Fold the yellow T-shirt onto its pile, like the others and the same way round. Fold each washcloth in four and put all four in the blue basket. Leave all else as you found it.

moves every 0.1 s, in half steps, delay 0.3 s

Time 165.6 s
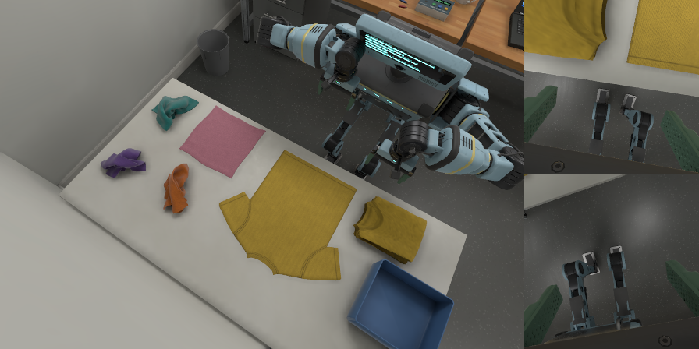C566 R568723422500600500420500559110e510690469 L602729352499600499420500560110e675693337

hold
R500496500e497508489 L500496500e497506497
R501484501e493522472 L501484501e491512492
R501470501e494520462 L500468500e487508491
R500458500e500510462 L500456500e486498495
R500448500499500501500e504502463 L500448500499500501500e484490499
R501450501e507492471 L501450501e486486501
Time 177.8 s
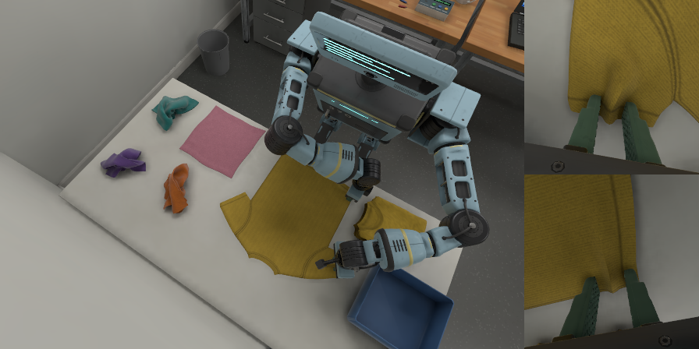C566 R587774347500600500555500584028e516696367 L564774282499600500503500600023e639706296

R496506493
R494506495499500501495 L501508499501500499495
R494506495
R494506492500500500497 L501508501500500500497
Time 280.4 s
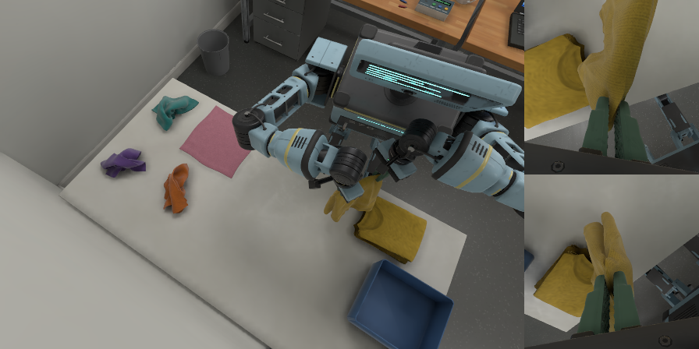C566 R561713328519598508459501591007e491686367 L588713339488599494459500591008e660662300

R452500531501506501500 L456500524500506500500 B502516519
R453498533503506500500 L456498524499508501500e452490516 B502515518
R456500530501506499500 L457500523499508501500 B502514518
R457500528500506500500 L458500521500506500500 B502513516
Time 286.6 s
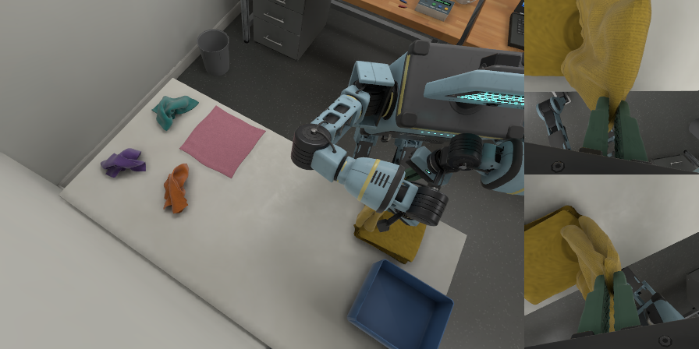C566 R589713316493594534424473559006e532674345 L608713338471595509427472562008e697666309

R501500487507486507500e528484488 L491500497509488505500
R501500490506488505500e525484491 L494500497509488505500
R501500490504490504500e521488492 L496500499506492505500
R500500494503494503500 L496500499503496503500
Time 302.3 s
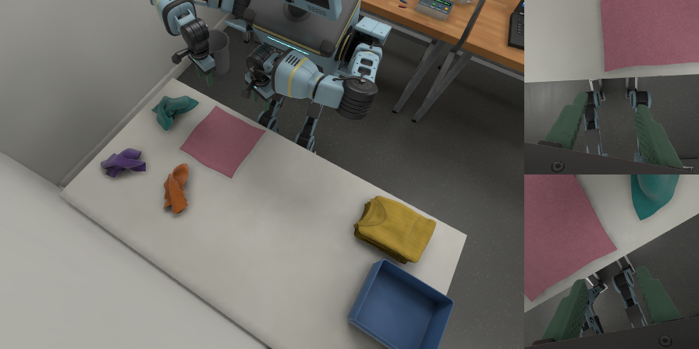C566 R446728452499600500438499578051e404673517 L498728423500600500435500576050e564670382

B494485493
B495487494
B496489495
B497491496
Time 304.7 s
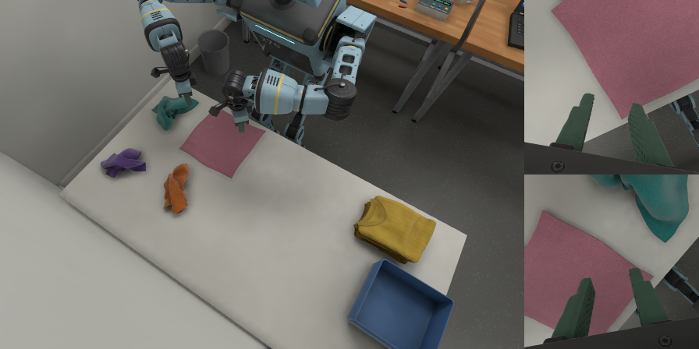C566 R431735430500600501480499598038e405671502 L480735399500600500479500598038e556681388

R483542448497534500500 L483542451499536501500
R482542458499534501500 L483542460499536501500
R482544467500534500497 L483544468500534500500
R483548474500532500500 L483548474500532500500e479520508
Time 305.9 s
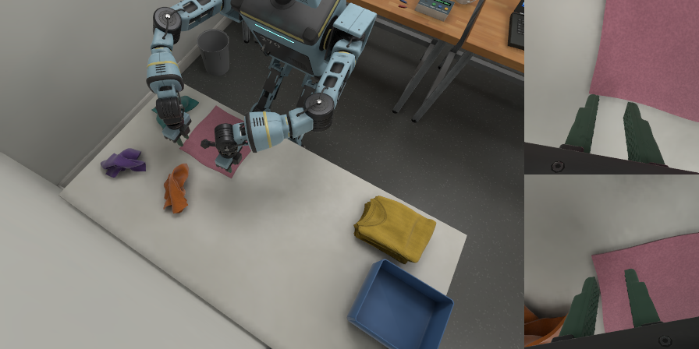C566 R422764403500600500550500587029e417691478 L470764373500600500549500587028e545700391

hold
R500504500 L499504499
R500524500 L496524496500502500500
R501542501e504516496 L491540495
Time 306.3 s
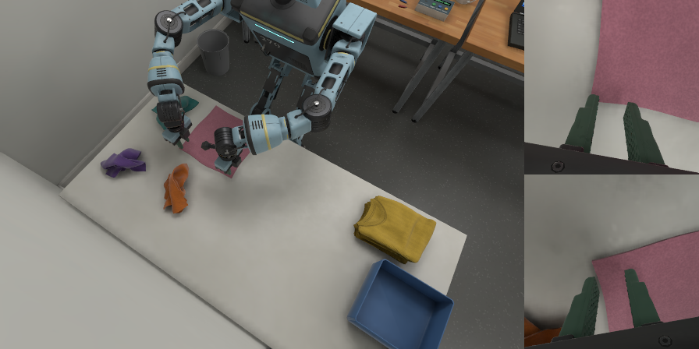C566 R422767402500600500553500585029e418692477 L470767373500600500553500585028e544702391

R501532501 L493530496
L497510500
L500500500
R500500500
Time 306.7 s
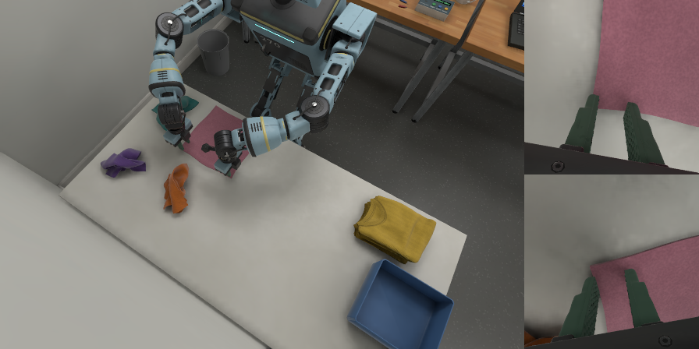C566 R422772403500600500553500585029e418695477 L469771372500600500554500584028e542704392

hold
R500504500 L500502500
R500506500 L500506500
R500506500 L500508500
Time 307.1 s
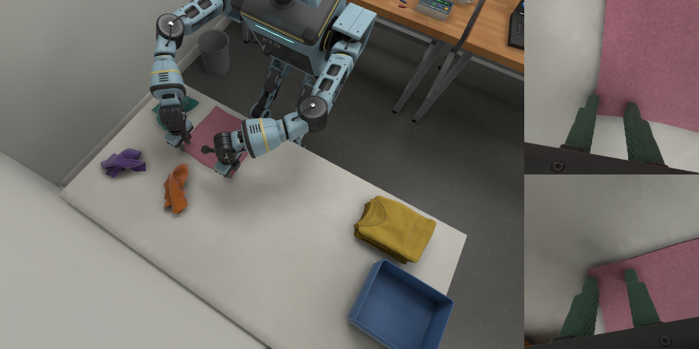C566 R422773403500600500553500585029e418695476 L469773372500600500554500584028e542705392

R500506500 L500506500
R500508500 L500508500
R500508500
R500508500
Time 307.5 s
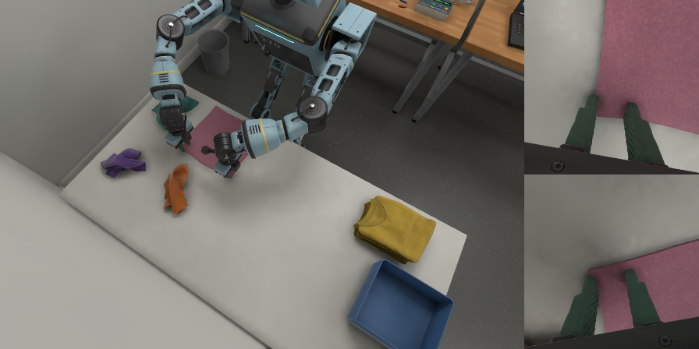C566 R422774403500600500553500585029e418696476 L469774372500600500554500584028e542706392

R500508500500500500491 L500508500500500500493
R501508501 L501508501
R502508504500500500490 L504508504500500500492
R503508506500500500496 L503508506
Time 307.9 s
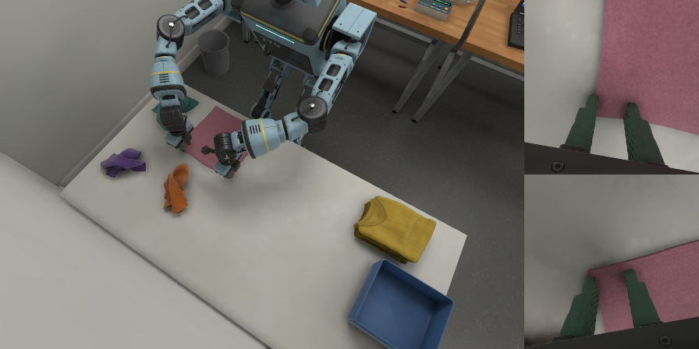C566 R422774403500600500553500585029e418696476 L469774372500600500554500584028e542706392

R504508507500502500495 L503508506500500500495
R503506508 L504508507
R503508508501500499496 L504508507501500499495
R504508507 L506508505
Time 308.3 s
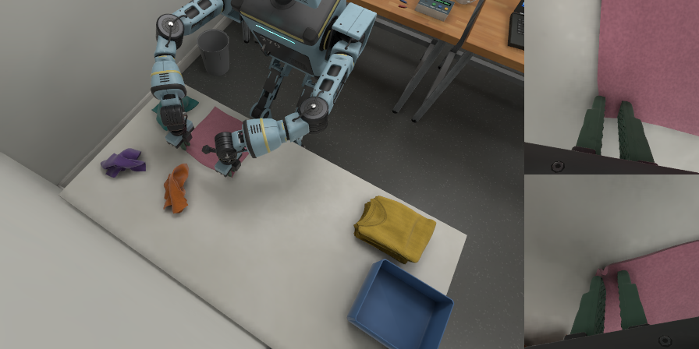C566 R423774403500600499553501585016e418695477 L469774373499600500554501584015e543706392

R504508507 L504508504500500500495
hold
R502508504 L503508503
hold
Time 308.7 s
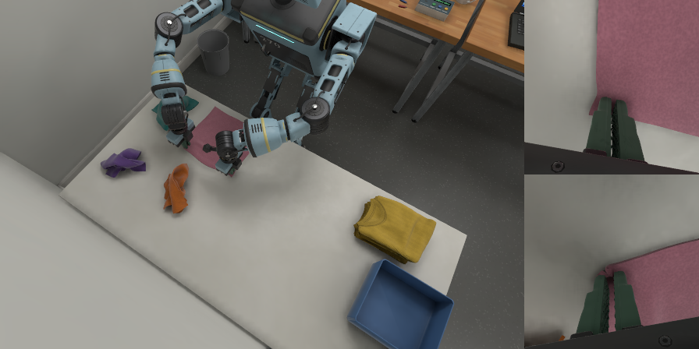C566 R423774404500600499554501584008e417695478 L470774374500600500554500584004e544706391

hold
hold
hold
hold
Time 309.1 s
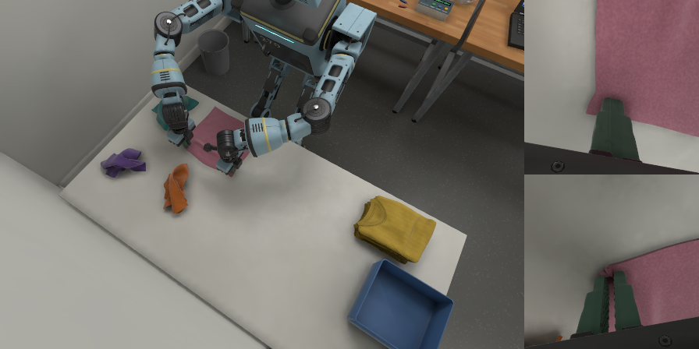C566 R424774405500600499554501584008e416695478 L470774375499600500554501584000e545706391

hold
hold
R500510503
hold
R500508503
hold
L501508501500500497500
hold
hold
R500510503
hold
hold
R500508503
hold
hold
hold
R500510503
hold
hold
R500508503
hold
hold
R500510503
hold
hold
R500508503
hold
hold
R500510503
hold
hold
R500508503
hold
hold
R500510503
hold
R500508503
hold
hold
R500510503
hold
hold
R500508503
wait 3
R500508503503500500506 L503506500503500500510
R500506503503498500510 L503500500504498498516
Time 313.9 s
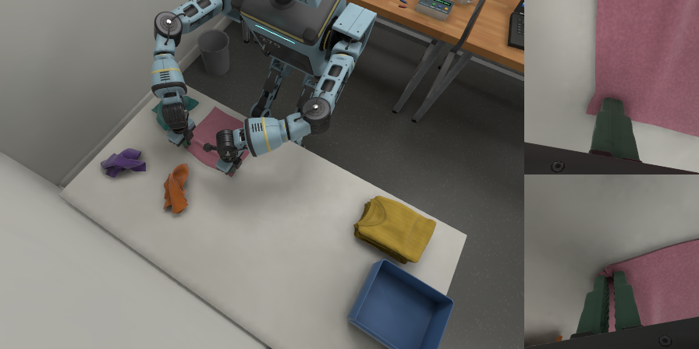C566 R424774405500600499554501584008e416695478 L470774375500600499554501584000e544706391

R500498503 L500494500
R500490503501500499533 L497488500500500500536
R506488505 L499488504
R510490510 L500494511
L500498511
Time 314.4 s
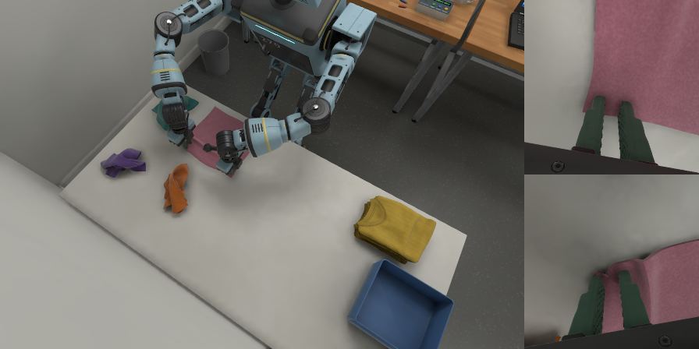C566 R424774405500600500553500585017e416694478 L470773375500600501553499585016e544706391

R501498501
hold
hold
hold
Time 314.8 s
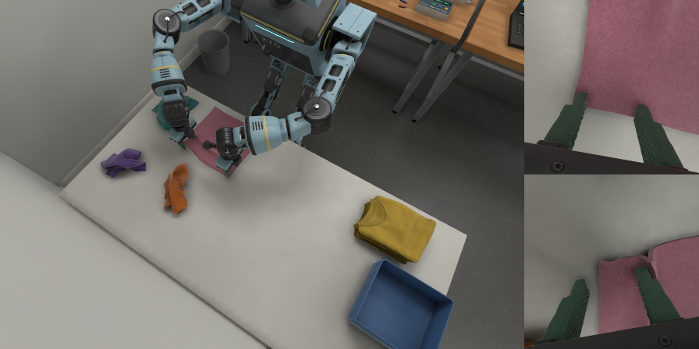C566 R425772406500600500553500585050e415693479 L470772377500600501553499585050e545705391

R501506499506500497500 L494508495
R501512499510500495500 L487512491499500499500
R501510499507500496500 L490510493
R500504500
hold
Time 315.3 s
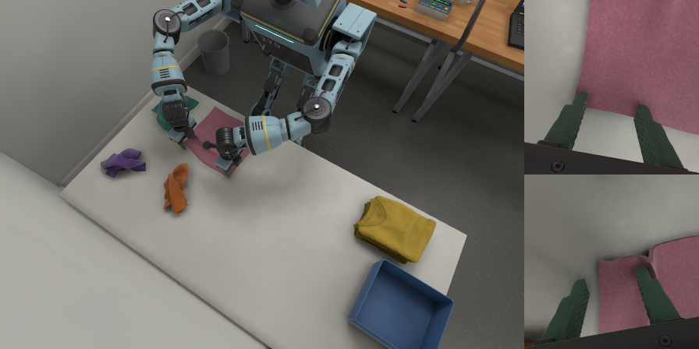C566 R425772406501600502553498585050e416693478 L470772376500600501553499585050e544705391

hold
L500500497
hold
R500504500 L500502500
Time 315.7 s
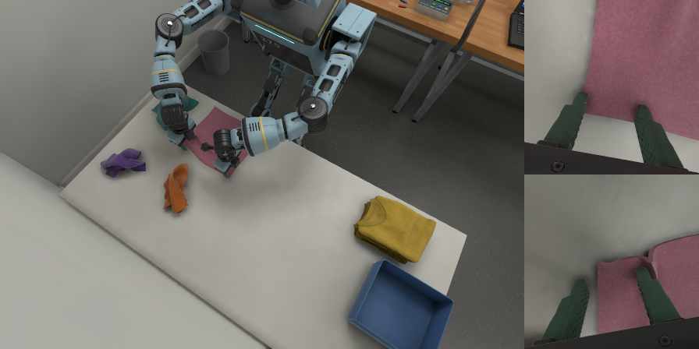C566 R425773406503600505553494585050e417695477 L468773375501600500553500585050e542706392

R500506500 L499506501
R500506500 L500508500
R500506500 L500508500
R500508500 L501508501
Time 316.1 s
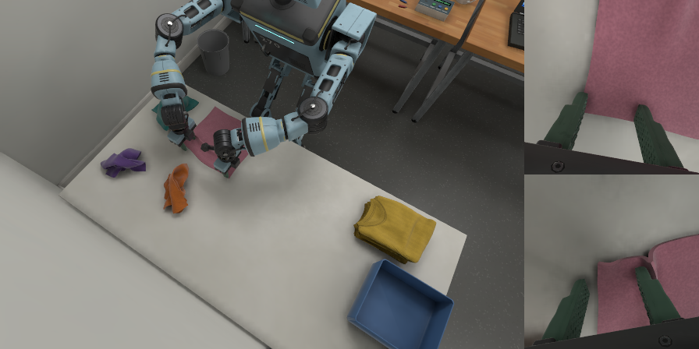C566 R425773406503600505553494585050e417695477 L468773375501600500553500585050e542706392

R500508500 L500508500
R500510500
R500510500500500500495 L501508501500500500493
R500508500
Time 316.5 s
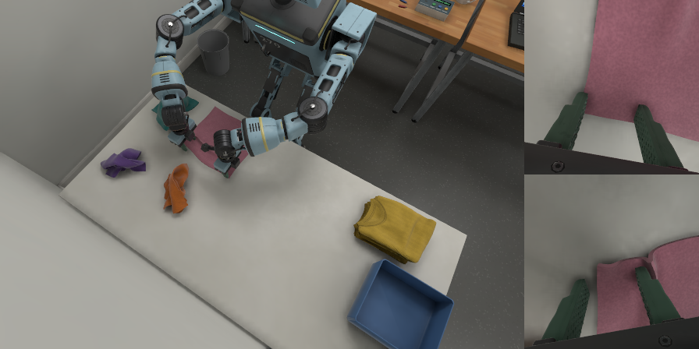C566 R425774406503600505553494585050e418696477 L468774375500600500553500585050e542706392

R500508500501500499495 L503508503500500500492
L504510504
R500508500500500500494 L504508504501500499497
L503508506
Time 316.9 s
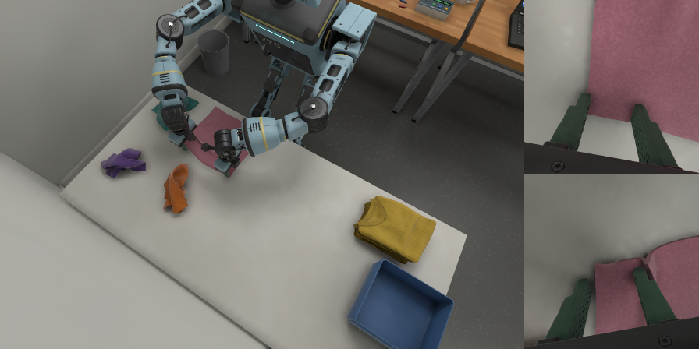C566 R426774406503600505553494584041e418696477 L468774375500600500553500585039e542706392

R499508501500500500496 L503510506501500499495
L504508507
R499508499499502501495 L506508505500500500495
L506510505
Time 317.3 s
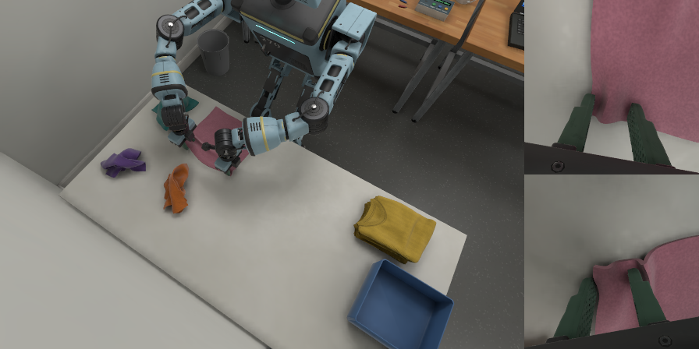C566 R426774406504600505553493585031e418696477 L469774376500600500553500585031e543706392

R499508499500500500495 L504508504501500499496
L504508504
R497508500500500500495 L504510504501500499495
L506510505
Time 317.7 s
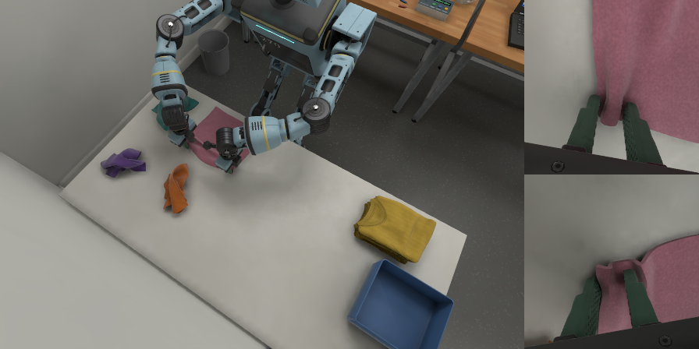C566 R426774406503600505554494584022e418696477 L470774377500600500553500585022e544706391

R497508500500500503495 L504508504500500500496
L504508504
R500510500500500500496 L504510504500500497496
L506510505
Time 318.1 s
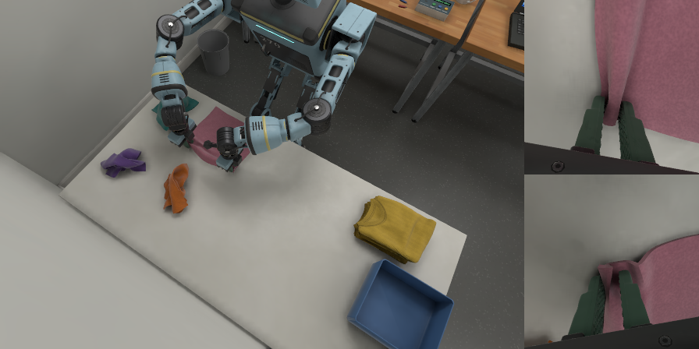C566 R426774406504600505554493584013e418696477 L470774378500600500553500585013e545706391

R499508499500500500497 L504508507501500499494
L506508505501500499494
L504510504500500500495
L503510503500500500495
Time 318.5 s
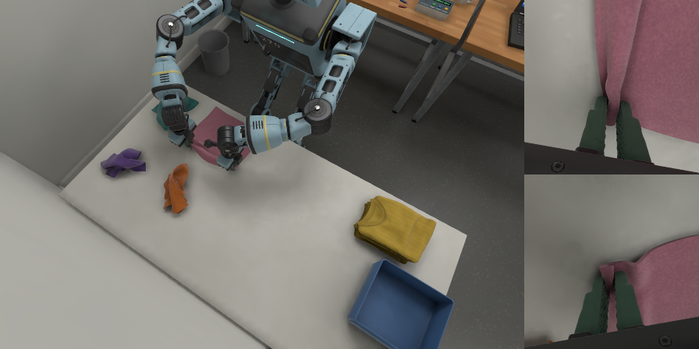C566 R426774406503600505554494584007e418696477 L471774379500600500553500585009e546706391

hold
hold
L503508500
hold
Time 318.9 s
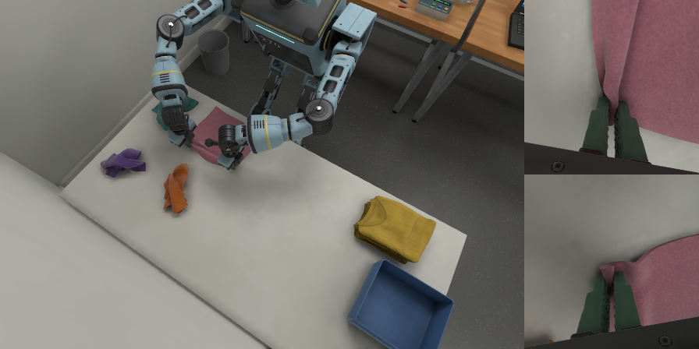C566 R426774406503600505554494584007e418696477 L471774380500600500553501585008e547706390

R499508501
L501510501
hold
hold
hold
hold
L503508500
hold
R500510500
hold
R499508501 L503510500
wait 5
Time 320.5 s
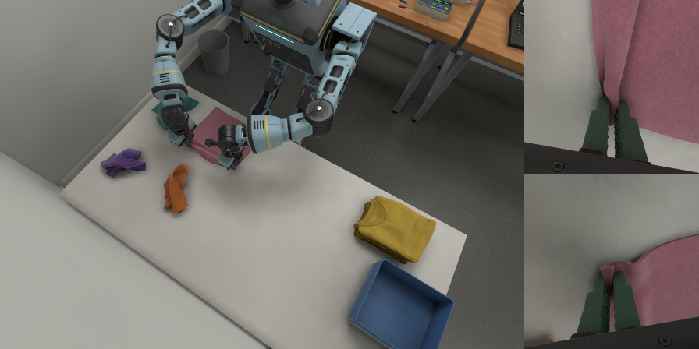C566 R426774406503600505554494584007e418696477 L471774380499600500553501585008e547706390

hold
hold
hold
hold
hold
hold
hold
hold
hold
hold
R500510500
hold
hold
R499508501
hold
hold
hold
L503508500
hold
L503510500
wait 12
R500496503499500501500 L503500503499500499500
R502486504496500502500 L504492504497500500500
R504478507494500503500 L506484505496500502500
R506472508494500503490 L506478508494500503500
R506470511494500503500 L507476510494500503500
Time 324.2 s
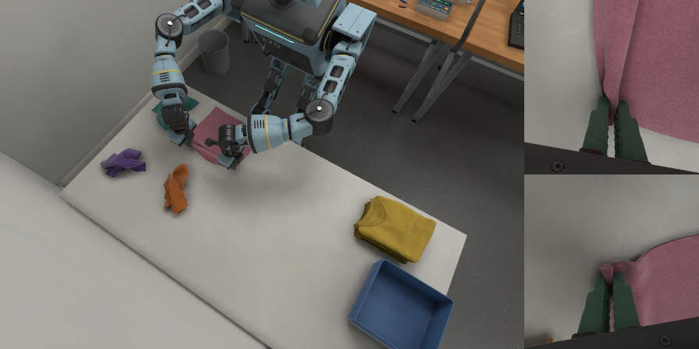C566 R426773406502600504554495584006e417695477 L471773380500600499553501585008e547706390

R509470514493500504500 L509476511494500503500
R509472517492500506500 L510476512493500504500
R512472519492500506500 L512476514493500504500
R515470522490500505500 L513478518493500504500
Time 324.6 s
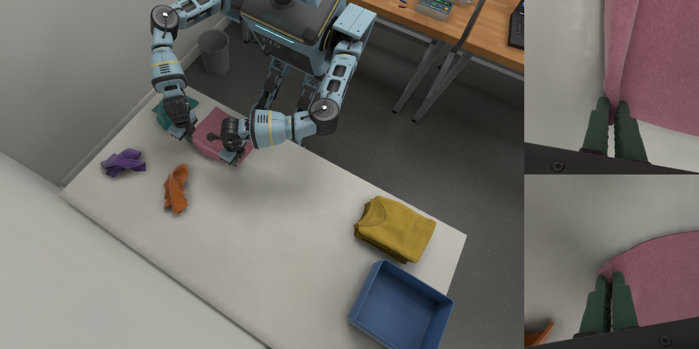C566 R427767409500600500554500584004e414690481 L473769382497600495553506584008e550703389

R515472525490500505500 L515478519492500506500
R517476529489500506500 L515480522489500506500
R519478529488498508500 L518482525489500506500e518480495
R520480532488500508500 L521484528490500505500
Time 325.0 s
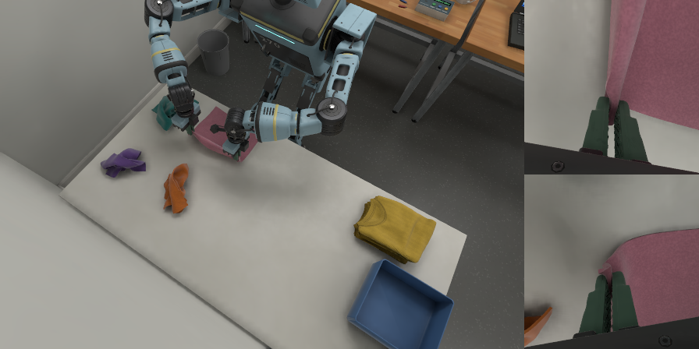C566 R430761413496600493554509584004e410683487 L476763386493599489553513584008e555700387

R520482535488500508500 L521484528490500507500
R523488537489500509500e493470529 L521490530489500506500
R524490536488500508500e497470524 L522492529489500506500
R523496537488500508500e495478523 L522496529489500506500
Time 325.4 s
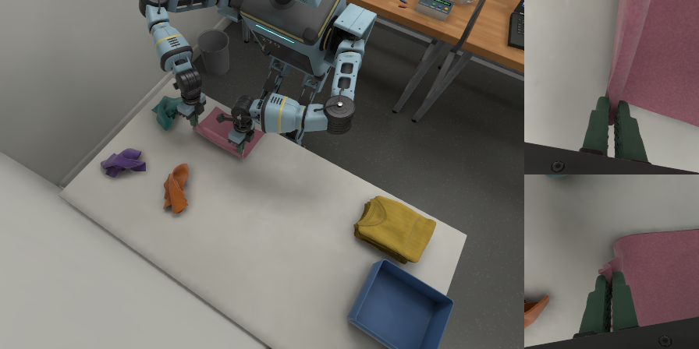C566 R434756420490598483553519583004e407677494 L479759391488597481552522582008e560696385

R523500537488500508500e495490517 L522500529488500508500
R521506536488500508500e495494514 L522506529488500508500
R520508535488500508500 L521508528489500506500
R520512535489500509500 L522510526490500505500
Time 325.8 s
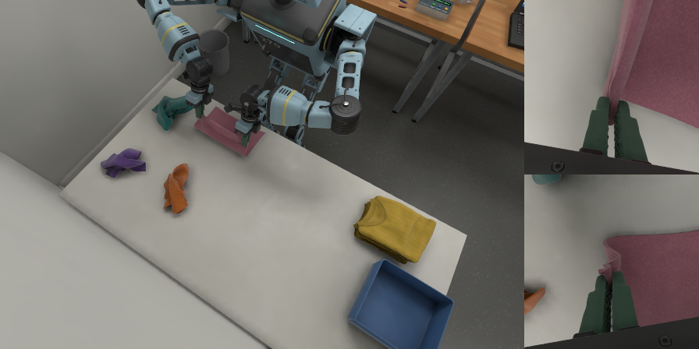C566 R439754428484595474551530581004e406672499 L484758398483594472550533580008e564695384

R518516533489500509500 L521512525490500505500
R517520529489500509500 L518516522490500505500
R514522526490500507500 L516518521490500505500
R512524525492500506500 L515520516490500505500
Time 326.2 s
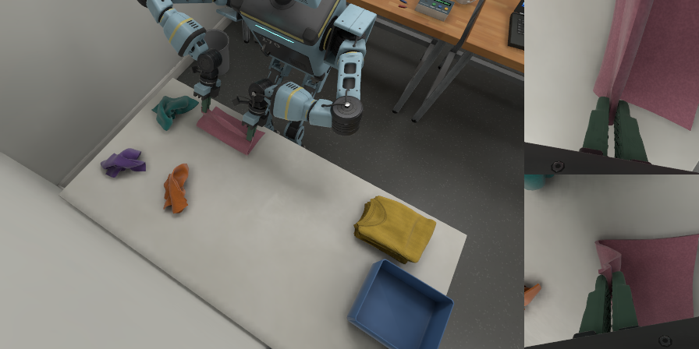C566 R444756436479591465549541577004e405671502 L489759404477591465549542577008e566695384

R511526524492500506500 L513520515490500505500
R509528519492500506500e502520483 L513522512492498503500e492512500
R508530515492502506500 L510522510493498502500e492512500
R505528513495502506500 L509524508494500503500e493514502
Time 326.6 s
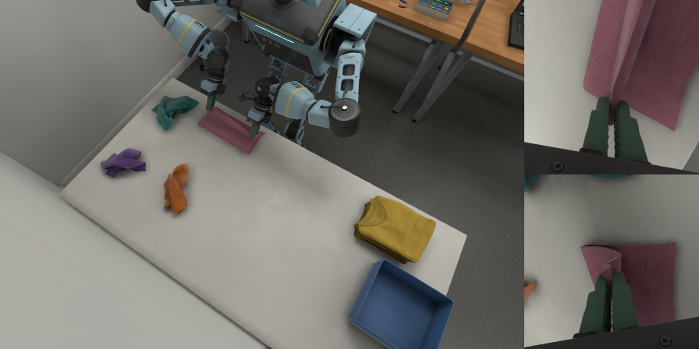C566 R447761441475587458546549574004e404675501 L492763408473587458547550573008e565698384

R503528511496500504500 L509522505494500503500
R500528508496500504500 L507520504496500502500
R499526507496500504500 L506520503494500500500
R499516504
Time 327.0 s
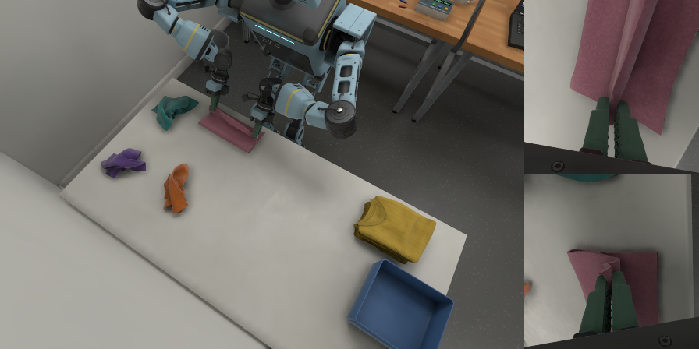C566 R449767444472584454545554571004e405679497 L494768411470584454545555571007e563701385

R497506503500502503500 L501506499
hold
L503502497
L501500496500498500500
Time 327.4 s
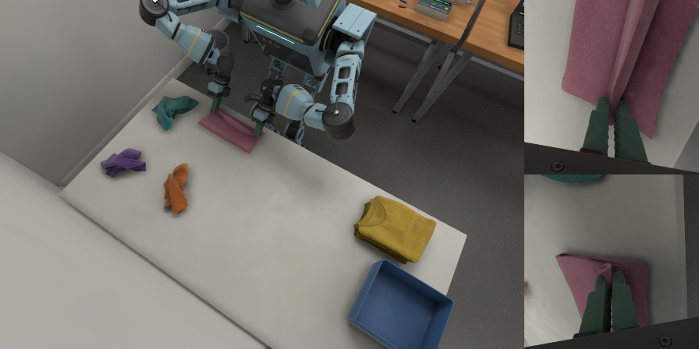C566 R450771445471582451544557569004e404684495 L494771412469582452545557569007e562704385

L497498492
R496500499503500503510 L493496490500496500510
R496500499504500501500 L494496492503496497508
R497500500507502498517 L497498497507500496512
R502498504512502492500 L502498504512500492500
